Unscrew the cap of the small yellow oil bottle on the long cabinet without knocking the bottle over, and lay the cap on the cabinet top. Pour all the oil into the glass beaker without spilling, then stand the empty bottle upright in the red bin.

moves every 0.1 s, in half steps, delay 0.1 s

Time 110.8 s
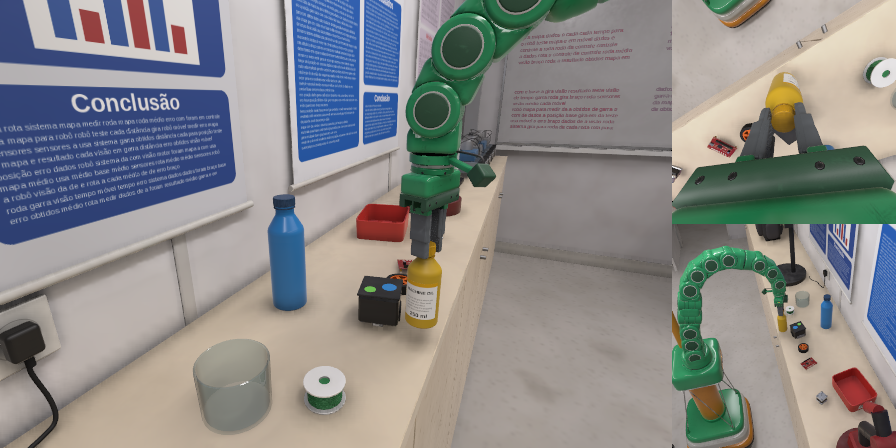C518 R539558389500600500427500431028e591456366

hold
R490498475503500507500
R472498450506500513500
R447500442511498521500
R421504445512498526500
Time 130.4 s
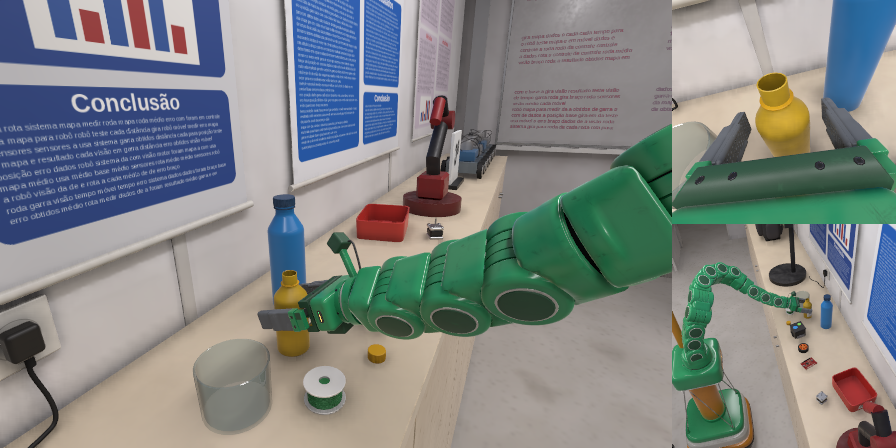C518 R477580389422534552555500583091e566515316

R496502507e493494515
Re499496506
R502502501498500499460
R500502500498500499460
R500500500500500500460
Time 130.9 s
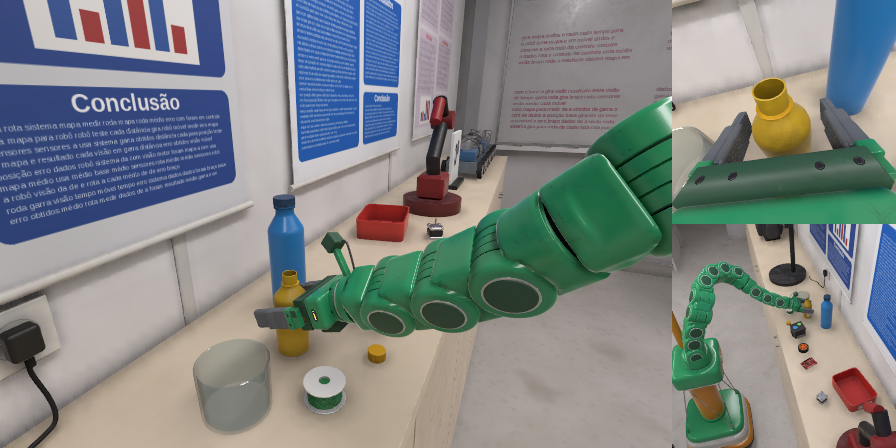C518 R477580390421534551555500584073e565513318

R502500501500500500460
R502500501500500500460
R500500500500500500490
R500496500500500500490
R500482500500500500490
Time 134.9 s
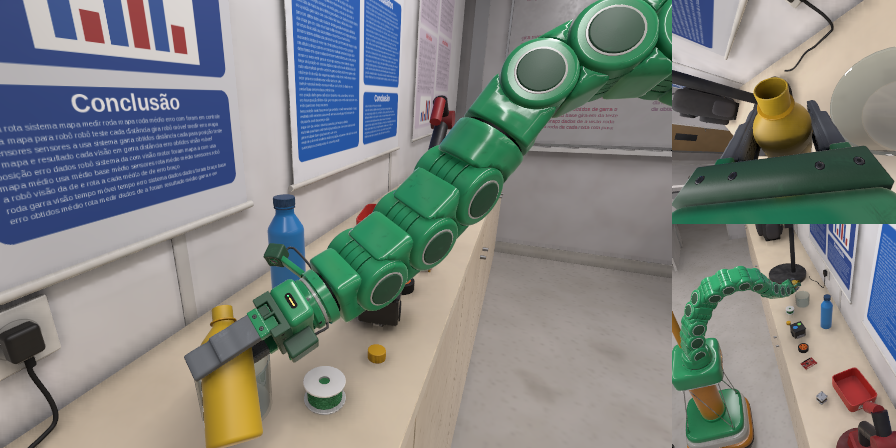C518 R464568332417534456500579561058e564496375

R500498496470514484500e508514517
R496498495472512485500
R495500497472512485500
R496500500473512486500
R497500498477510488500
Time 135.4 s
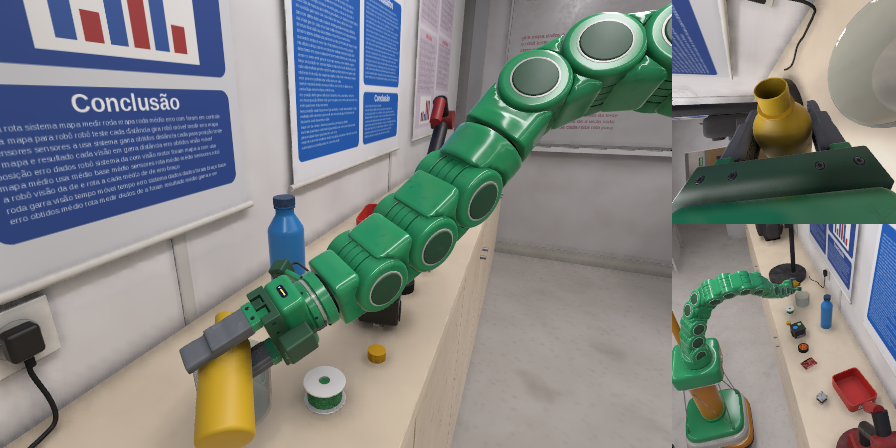C518 R463568331417534457519591536058e565500378

R496500500478510489500
R494500501480508490500
R496502500482508491500
R497504501482508491500
R496504502484508492500
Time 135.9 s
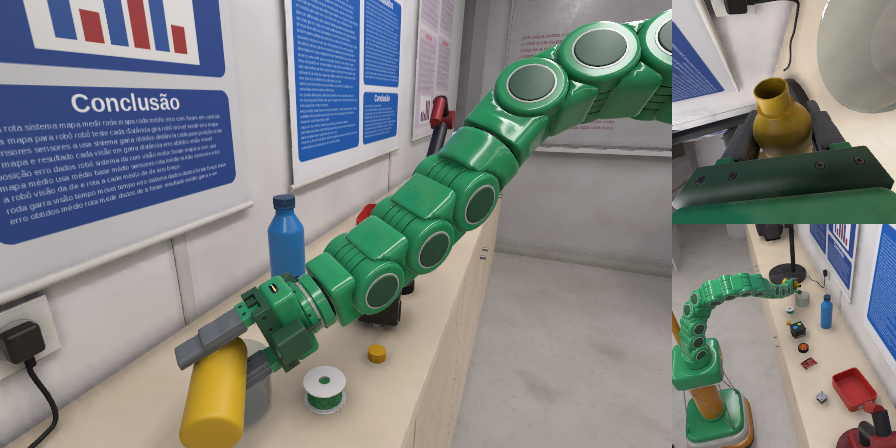C518 R462569331417534457530594517058e565502379

R496504502485506493500
R497504501485506493500
R497504501486506492500
R497504501488504493500
R497504501487506494500
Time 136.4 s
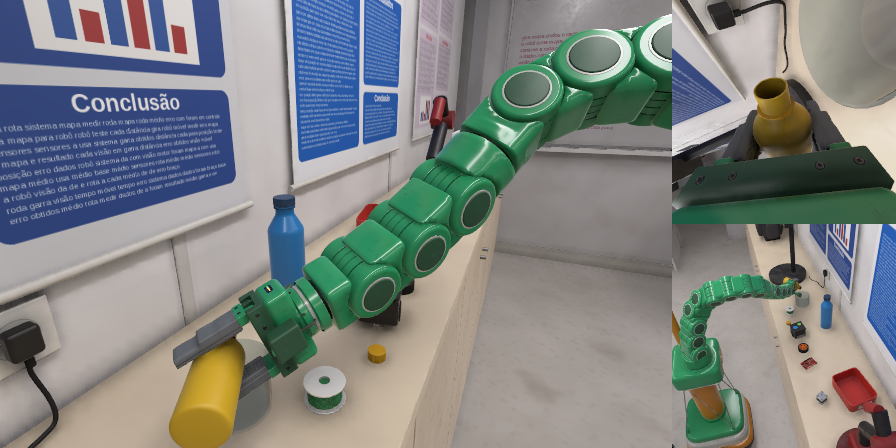C518 R461570331417534457537593502058e564504380

R497502501485506493500
R496502502486506492500
R495502504486506492500
R496500502485506493500
R498498503486506496500
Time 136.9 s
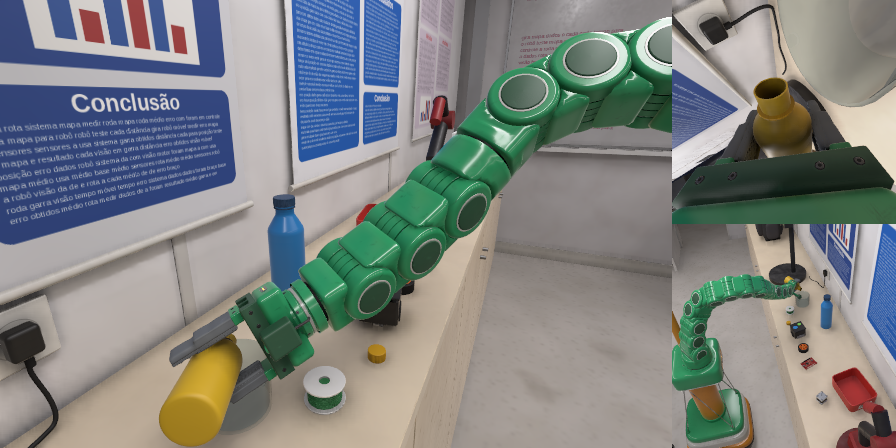C518 R460571332417534457543589487058e564505380

R498496503486504496500
R497494505484504495500
R496492507483506497500
R496492507483506497500
R496492507483506497500
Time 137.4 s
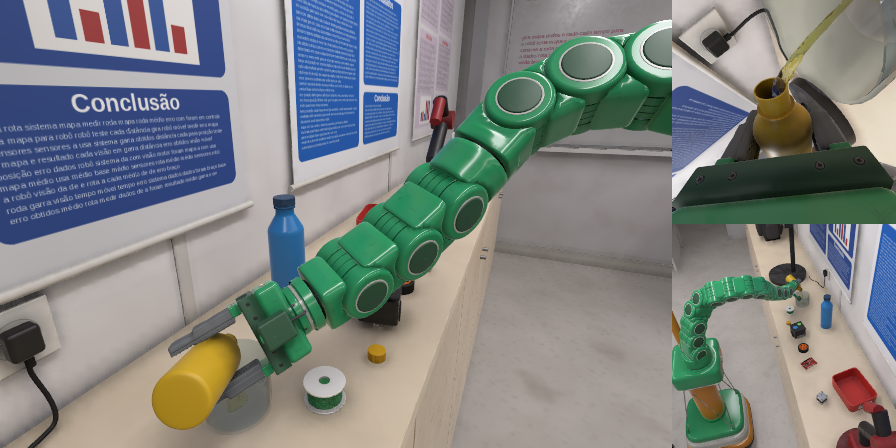C518 R459570333416531456546585472058e564506381

R498492508480506497500
R496490510479506496500
R496490510479506496500
R495490511479506496500
R497488512476506497500
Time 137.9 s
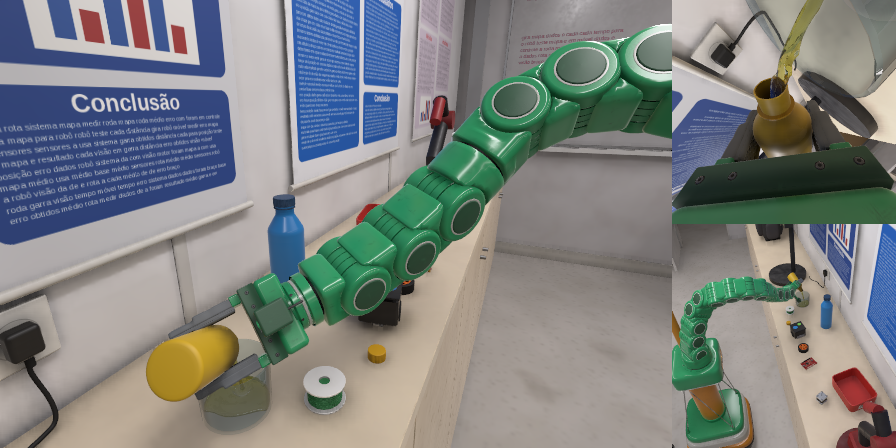C518 R458568336414525455546575454058e564507383

R498488515474506496500
R498488518473506495500
R498490518473504495500
R499490521470504496500
R500488523467506496500e507516523
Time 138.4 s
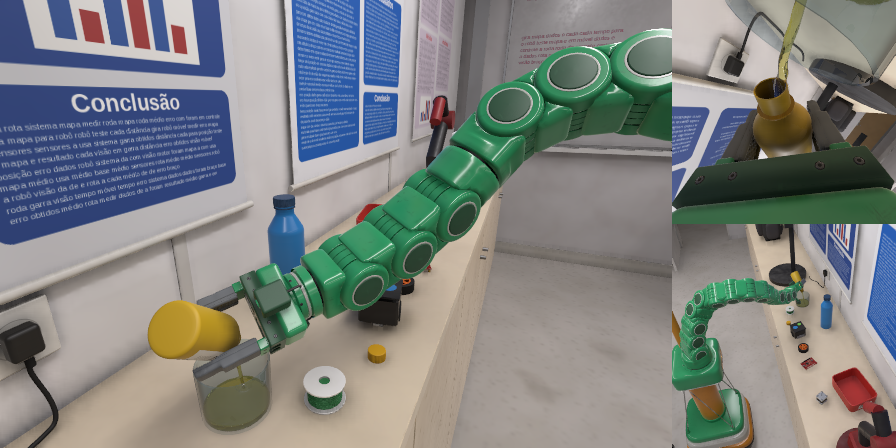C518 R457565341413517454547558433058e564509387

R501488522466506493500e508518521
R502492520466504493500e506514520
R501494517473504495500e502510515
R502494513480502497500e503508511
R501496506489500498500
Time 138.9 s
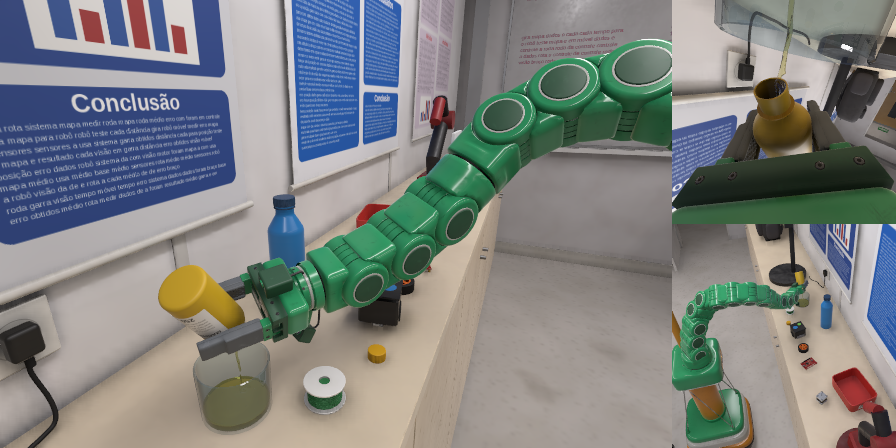C518 R458562346412509454546535419058e566512392

R502500501496500500500
R500500500
hold
hold
hold
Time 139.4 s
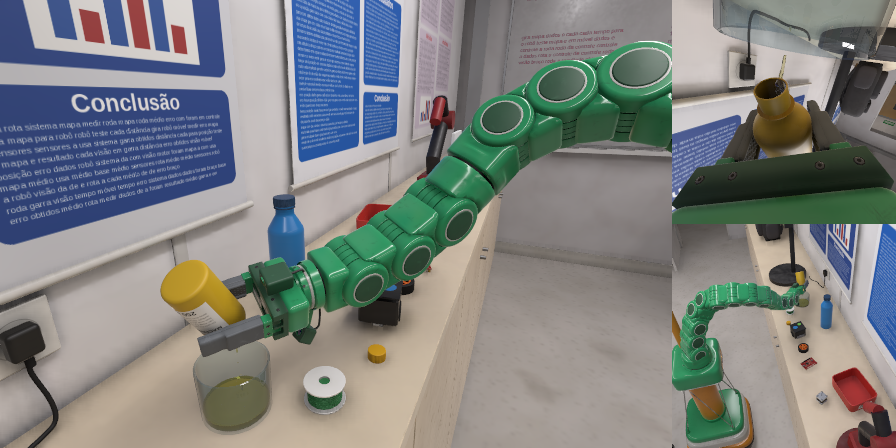C518 R458562346412508454546534418058e566512392

hold
hold
hold
hold
hold
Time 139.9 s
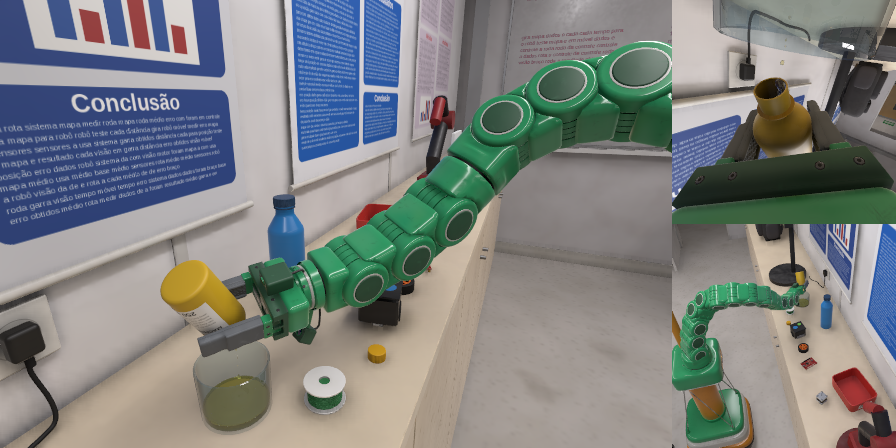C518 R458562346412508454546534418058e566512392

hold
hold
hold
hold
hold
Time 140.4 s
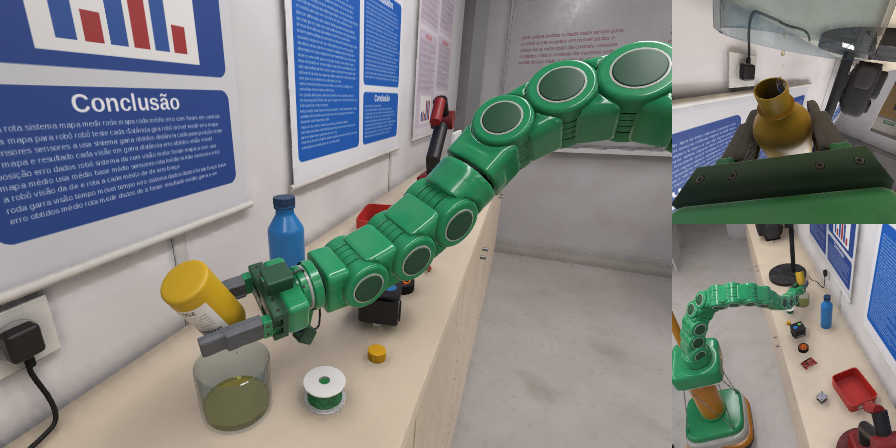C518 R458562346412508454546534418058e566512392

hold
hold
hold
hold
hold
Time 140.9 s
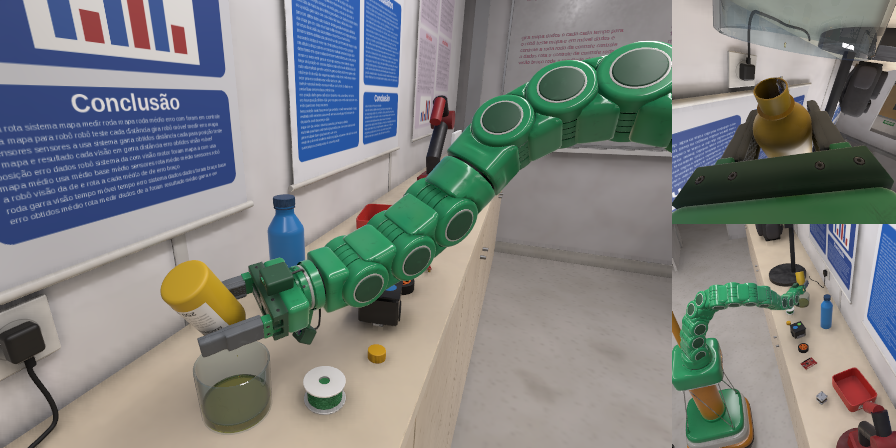C518 R458562346412508454546534418058e566512392

hold
hold
hold
hold
hold
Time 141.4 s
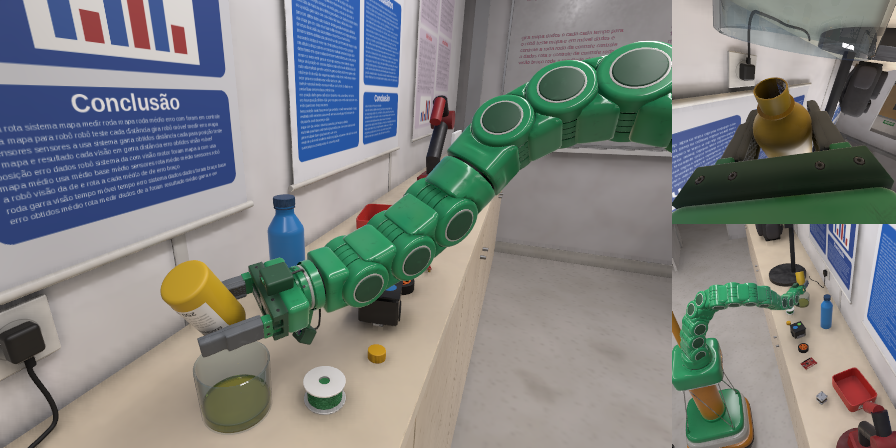C518 R458562346412508454546534418058e566512392

hold
hold
hold
hold
hold
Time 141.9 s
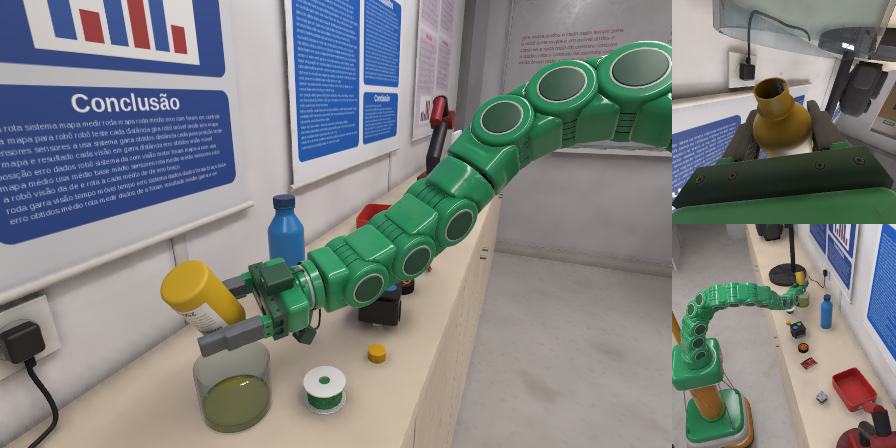C518 R458562346412508454546534418058e566512392

hold
hold
hold
hold
hold
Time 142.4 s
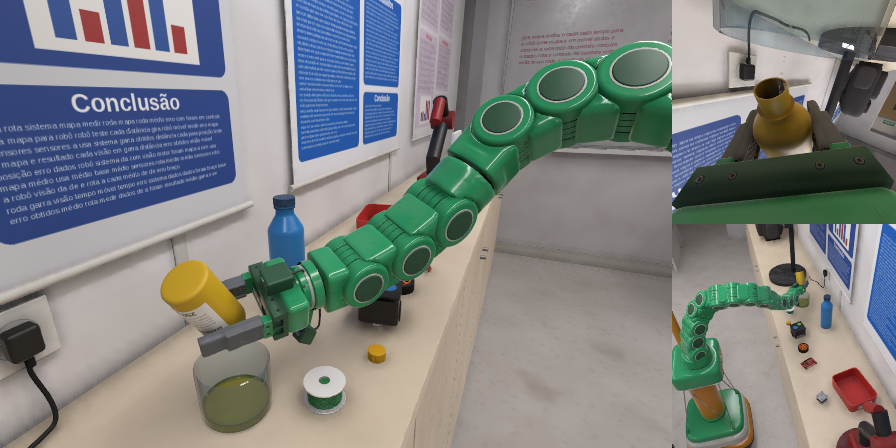C518 R458562346412508454546534418058e566512392

hold
hold
hold
hold
hold
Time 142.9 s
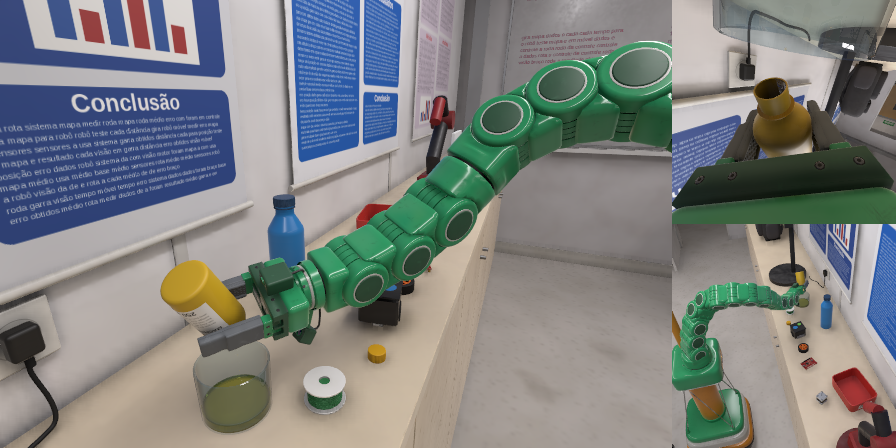C518 R458562346412508454546534418058e566512392

hold
hold
hold
hold
hold
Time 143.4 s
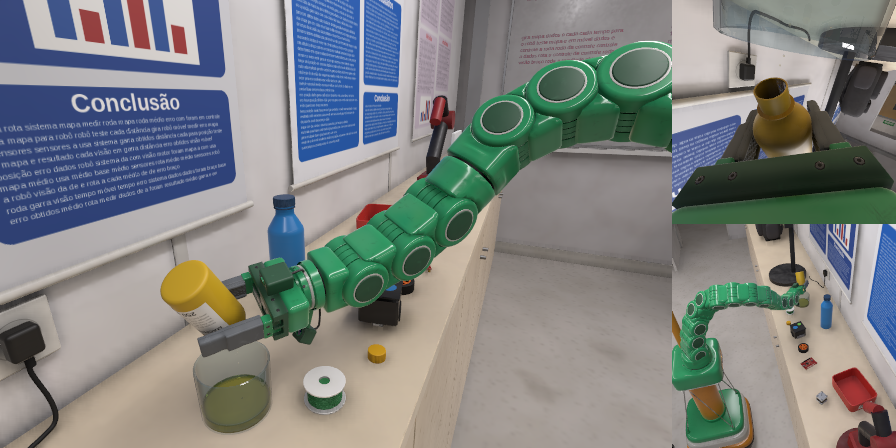C518 R458562346412508454546534418058e566512392

hold
hold
hold
hold
hold
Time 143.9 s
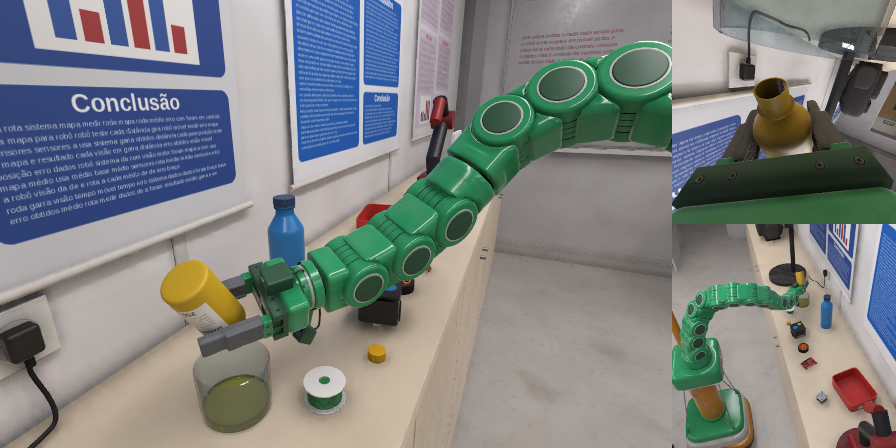C518 R458562346412508454546534418058e566512392

hold
hold
hold
hold
hold
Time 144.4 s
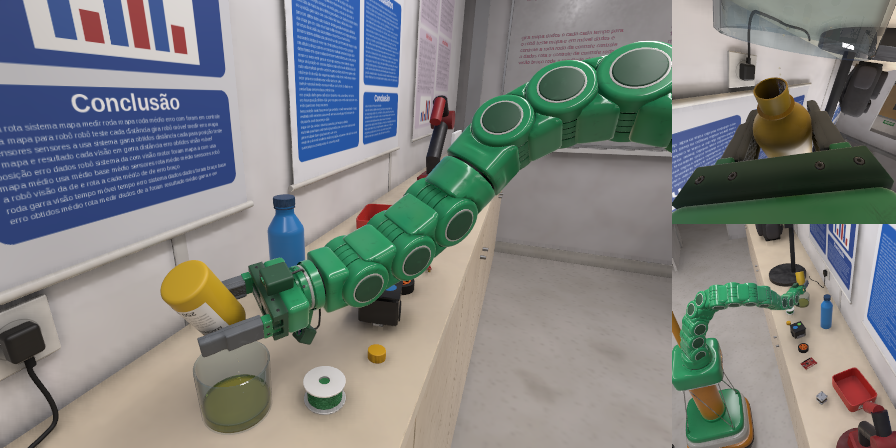C518 R458562346412508454546534418058e566512392

hold
hold
hold
hold
hold
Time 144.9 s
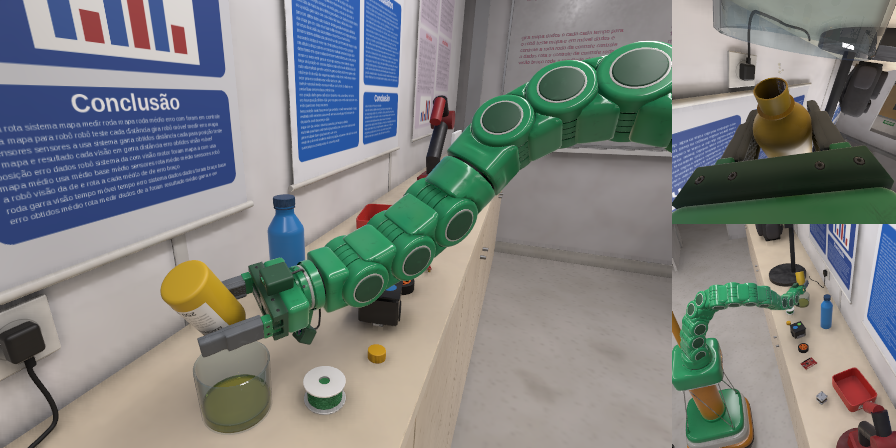C518 R458562346412508454546534418058e566512392

hold
hold
hold
hold
hold
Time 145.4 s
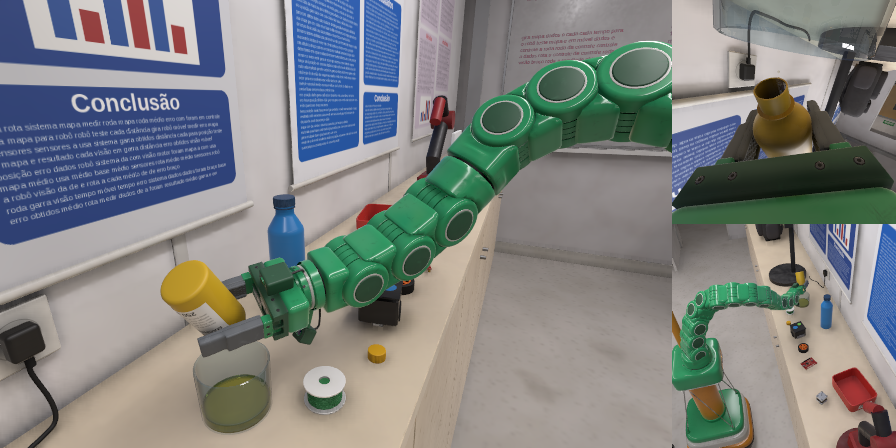C518 R458562346412508454546534418058e566512392

hold
hold
hold
hold
hold
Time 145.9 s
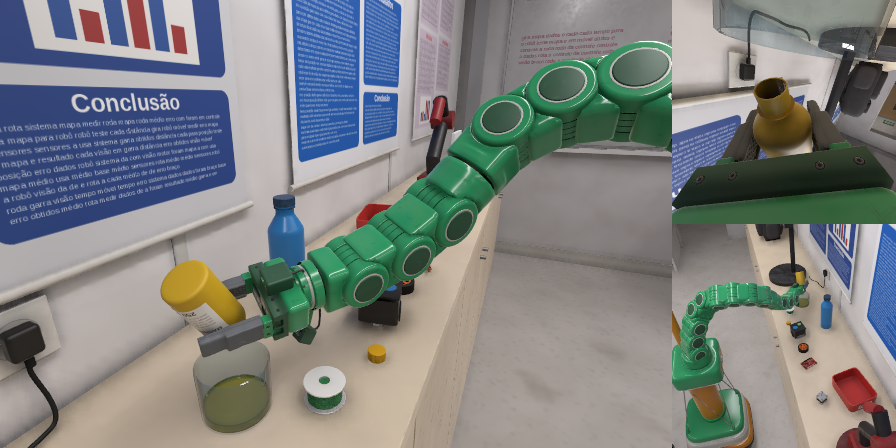C518 R458562346412508454546534418058e566512392

hold
hold
hold
hold
hold
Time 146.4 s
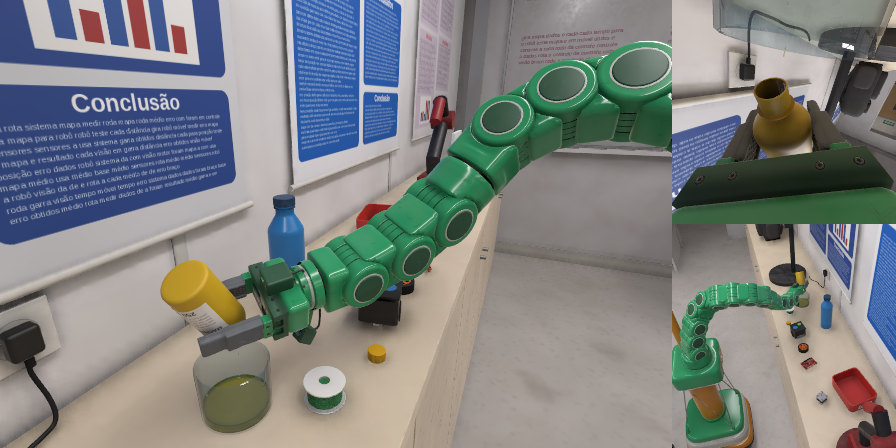C518 R458562346412508454546534418058e566512392

R501500494511498502500
R503498488521496504500
R503498483529494506500
R504498479534492507500
R504498479536492506500
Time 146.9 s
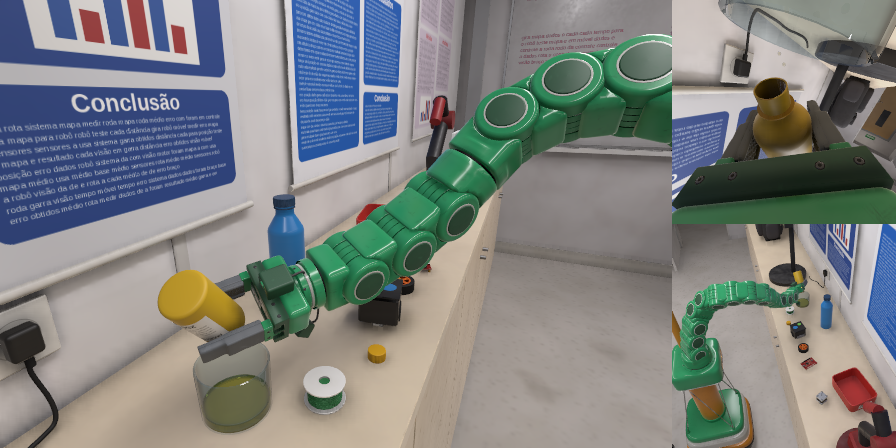C518 R458562343413514452548552429058e566508390

R504498479538492507500
R504496479538492507500
R504494479538492507500
R503496480538492507500
R503500480538492507500e504484482
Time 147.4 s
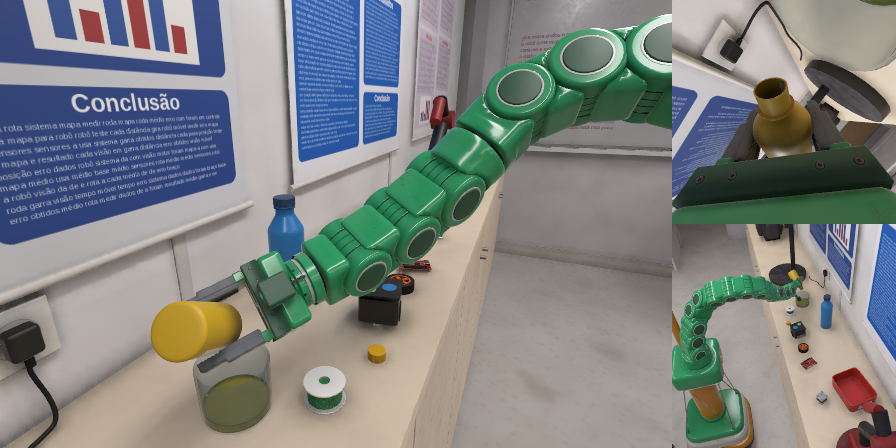C518 R459562337415526453547576456058e565501383

R504500482538492507500
R508500491536494506500
R518498520536496503500
R528496557536498499500
R538494587533502497500
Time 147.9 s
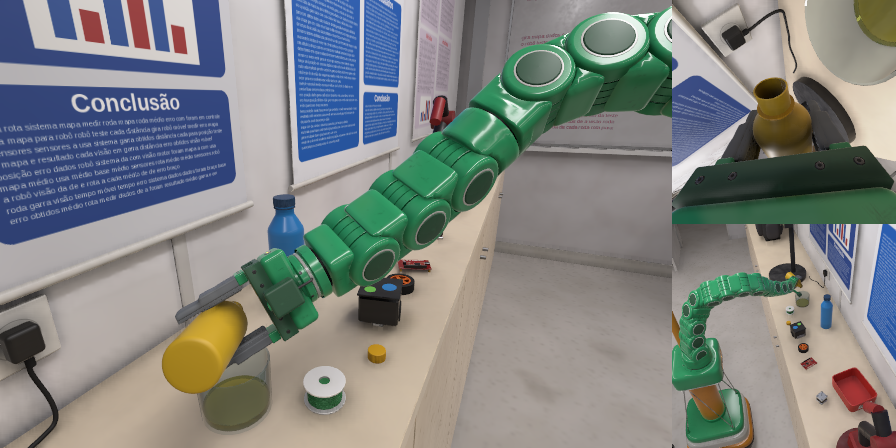C518 R463562340416538460545588488058e570495383

R545494603528504493500
R546498608526506492500e547456534
R546498613526506492500e545460530
R546494613526506492500
R547494611526506492500
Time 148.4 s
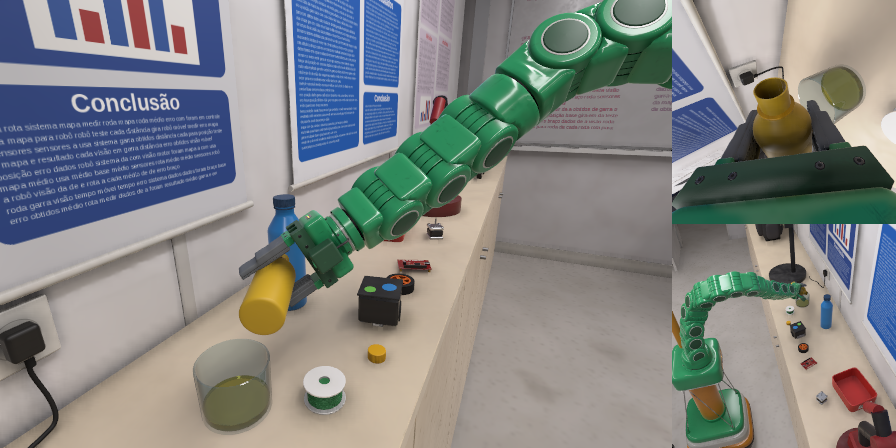C518 R476560369417550476550586509058e583484392

R546496608526506492500
R546498608526506492500
R547498611526506492500e530470509
R547496611526506492500
R547494611526508492500
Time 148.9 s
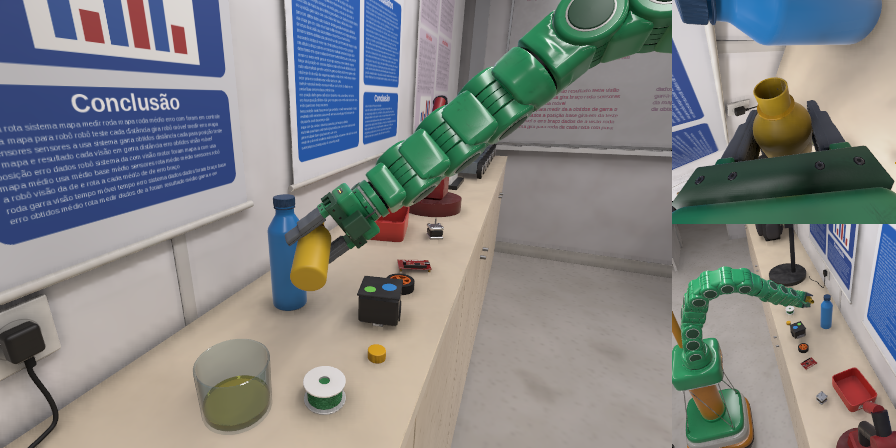C518 R489559399420559494556579527058e592475395

R547496611526508492500
R547496611526506492500
R548494614528506493500
R545494610526506495500e532498536
R546494613525508494500e532502540
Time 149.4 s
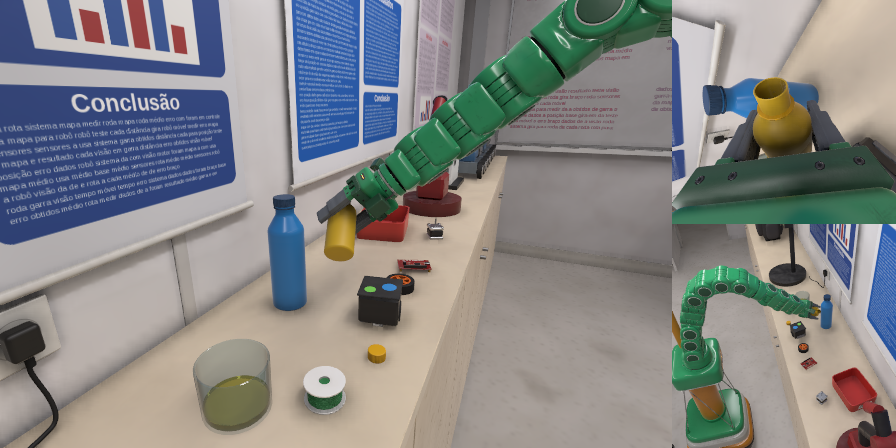C518 R501558430423563513562566542058e599472400

R545496614526508492500
R544496616528508493500
R543496613528508493500
R542498615528508493500
R541498617528508493500
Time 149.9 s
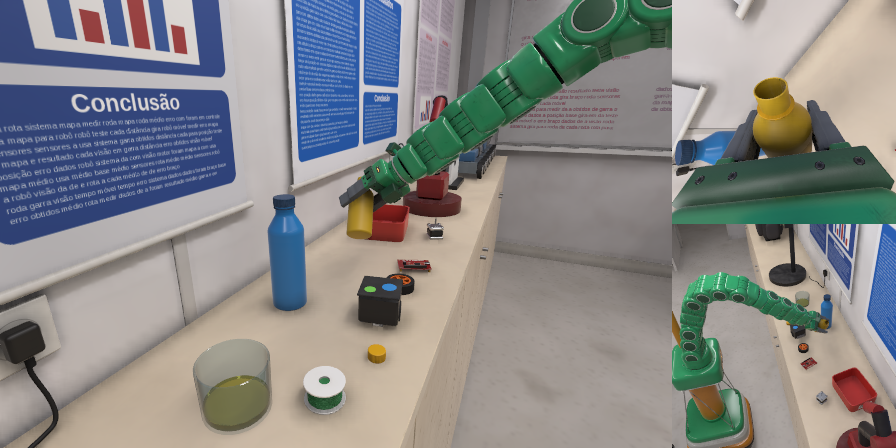C518 R513558461429562533568550553058e606474413

R541496617526508495500
R542496615526508495500
R540498614528508493500
R538498615528508493500
R538498617528508493500
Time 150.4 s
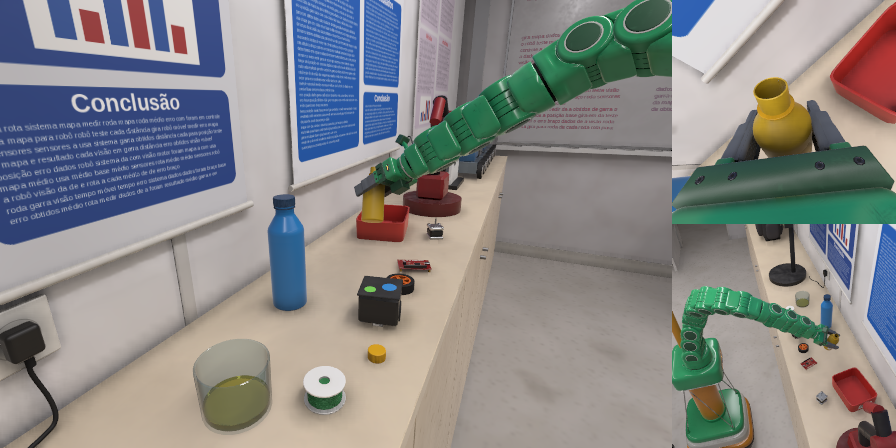C518 R524557492435555551574532559058e615483428

R537500616526508495500
R535504615528508496500
R534504617529508494500
R531506613529506494500
R528502607526506495500
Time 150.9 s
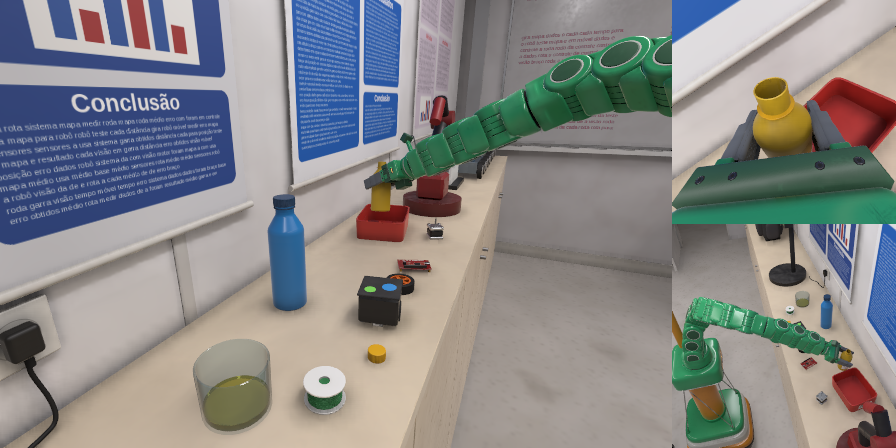C518 R532558523440544567578513562058e618498439

R528506597524508496500
R520502578520506498500
R520498564517506499500
R513498541513506498500
R506498518
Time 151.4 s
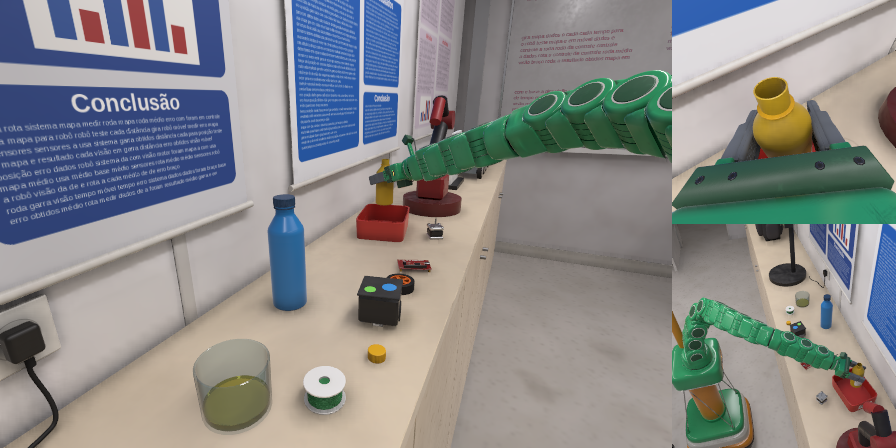C518 R538560543444535575581500559058e611513441

hold
hold
hold
hold
hold
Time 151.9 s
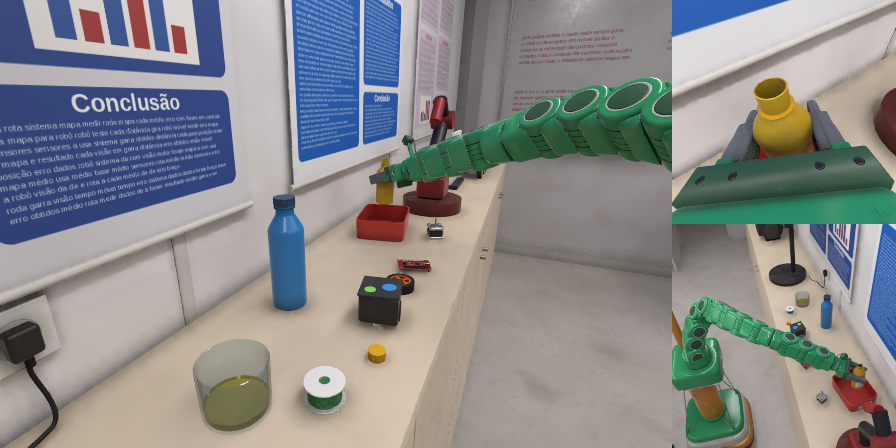C518 R537560544445534576581500558058e610514440

R502500501
hold
hold
hold
hold
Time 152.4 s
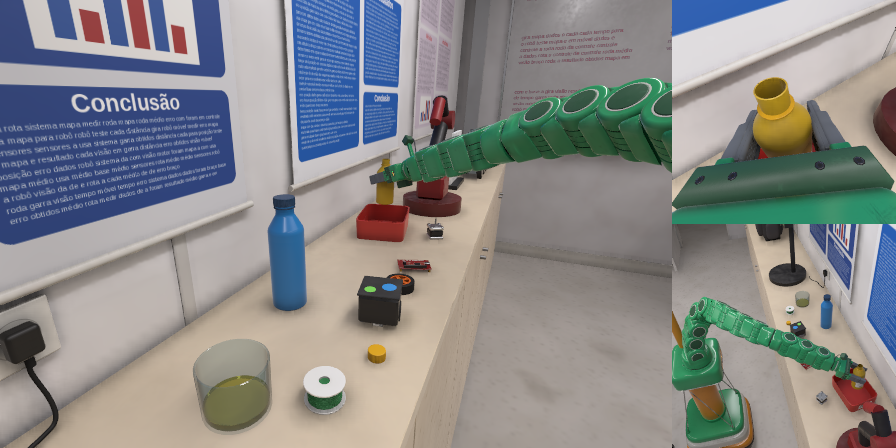C518 R538560544445534576581500558058e610514440

hold
hold
hold
hold
R502514501498506499500
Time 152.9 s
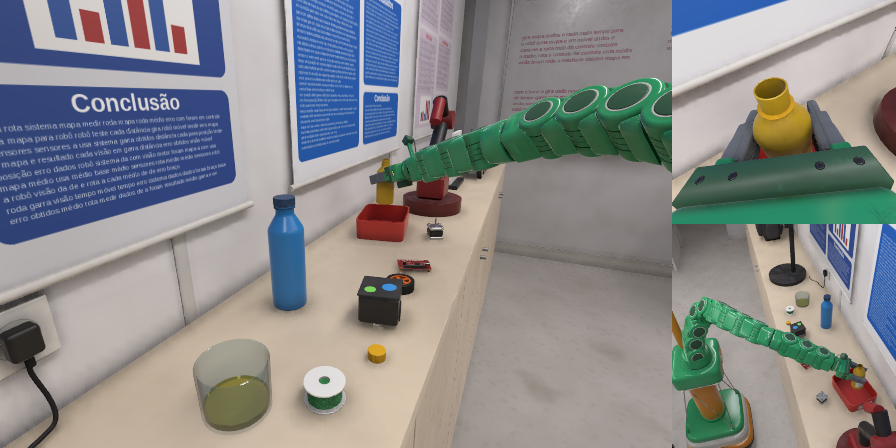C518 R538560544445534576581500558058e610514440

R501524506500512500500e482510498
R500530507502516501500
R498542508503524502500e461514502
R500556507502532501500e449510511
R502560504500528500500e448510513
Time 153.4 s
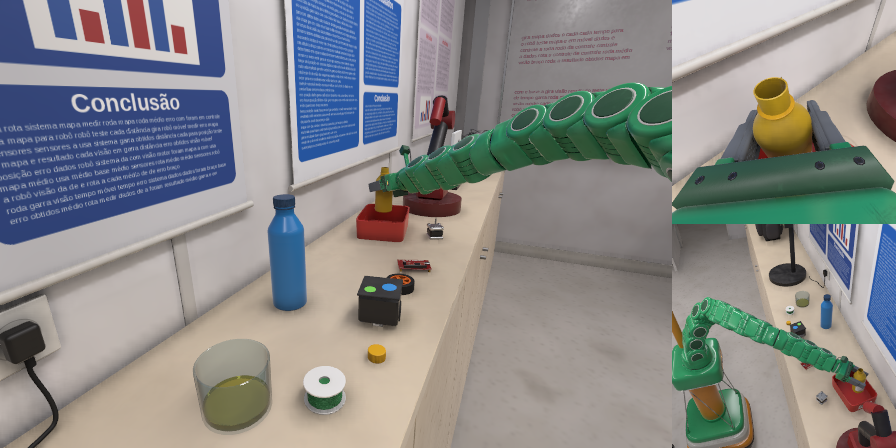C518 R538570546460533586591500542058e601517441

R505550503498518499500
R502536501498510499500
R502528501
R500516500
R500504500500500500524
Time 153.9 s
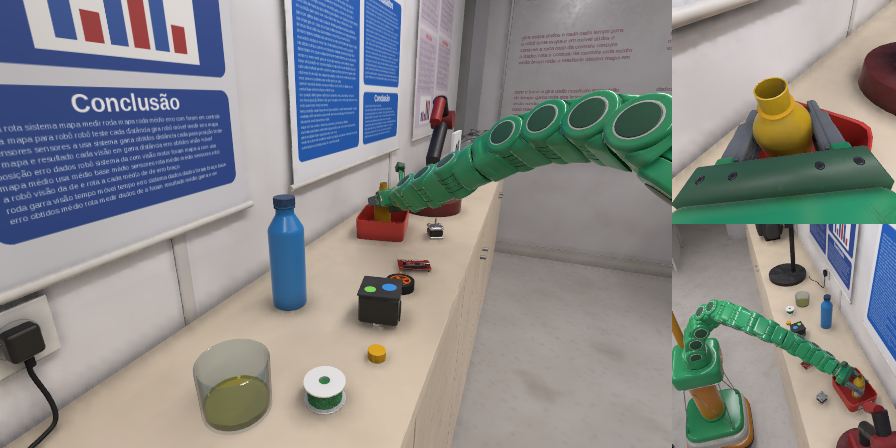C518 R539580547469534589594500533058e595522441

hold
hold
hold
hold
hold
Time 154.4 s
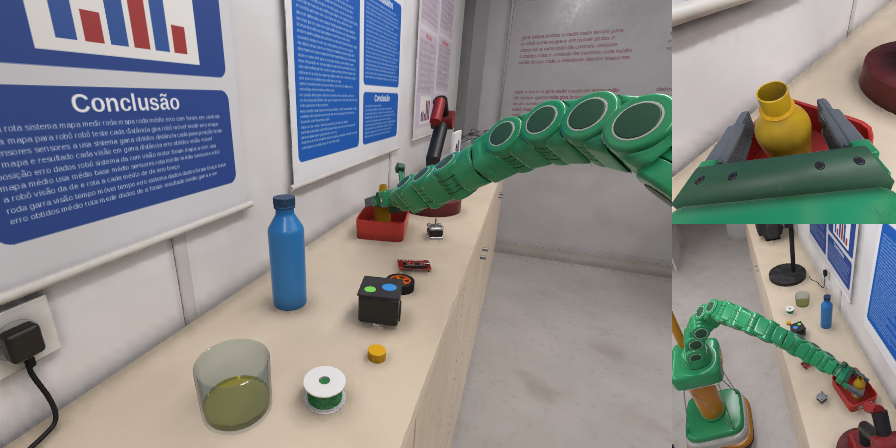C518 R539579546469534589594500533082e595522441

hold
hold
R497498498
hold
hold
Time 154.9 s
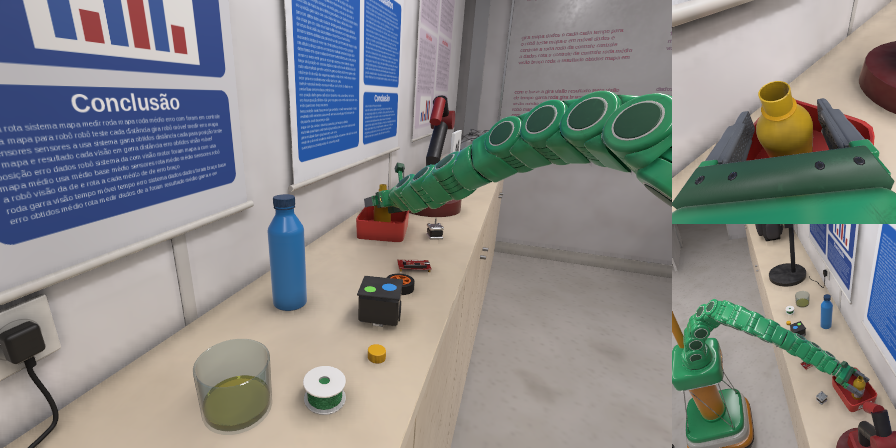C518 R538579546469534589594500533082e595522441

hold
R506484483495500497500
R512464465490500496503
R516448458484500495500
R518442455481500493508
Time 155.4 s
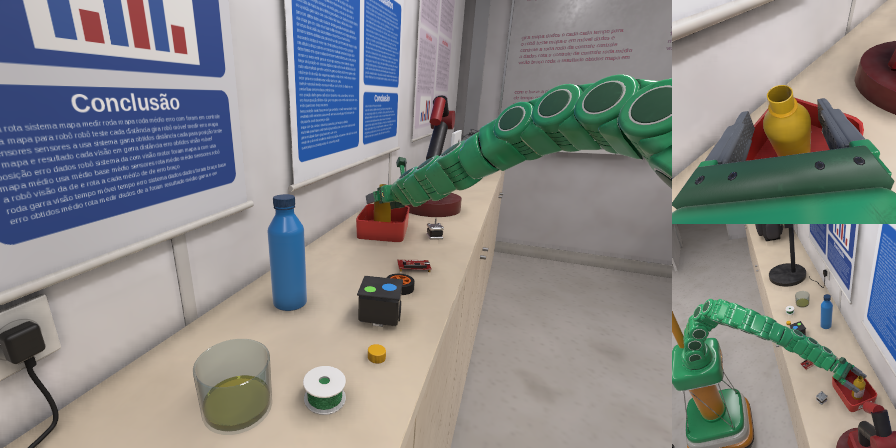C518 R540572540470540586594500533085e600510440

R519442462481500493500e516408482
R513446471481500493500e510426480
R510444476483500494504e508434479
R511452478483500494500e506446483
R507458481484500495500
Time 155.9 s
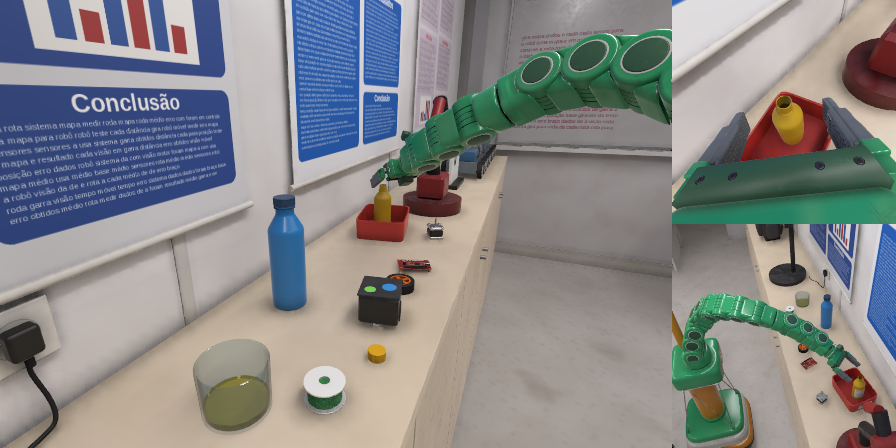C518 R544557532473555579594500533094e604490435

R504474486
hold
hold
hold
hold
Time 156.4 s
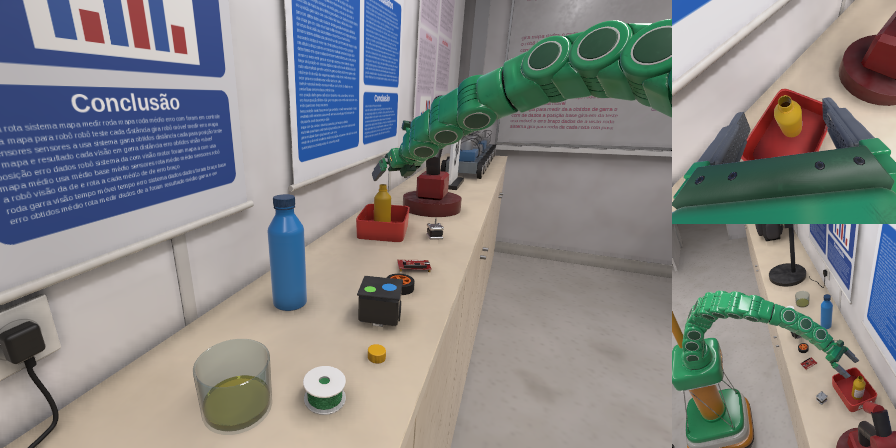C518 R544554530473558577594500533094e604487434

hold
hold
hold
hold
hold
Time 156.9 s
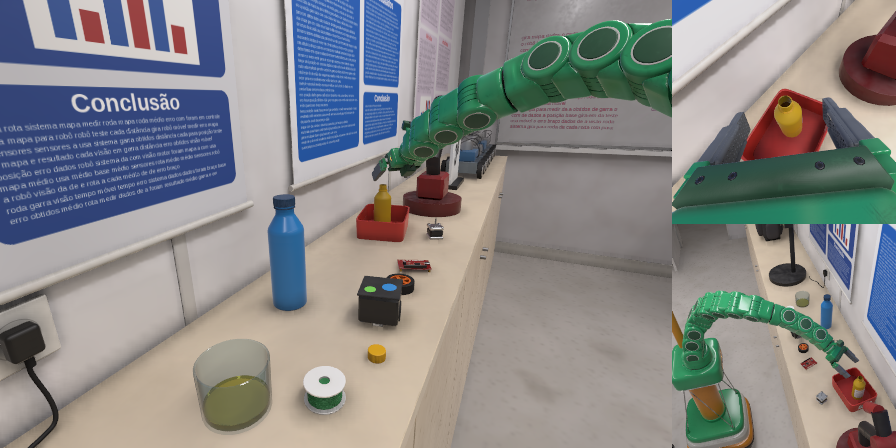C518 R544554530473558577594500533094e604487434

hold
hold
hold
hold
hold
